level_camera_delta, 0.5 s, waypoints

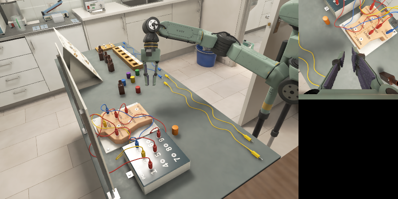R -25 475 763, -6 89 -46, -99 -1 11, 20. Base. Camera 611, -4 60 80, 100 7 0

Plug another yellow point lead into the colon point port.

R562538619543446504500 B500500500
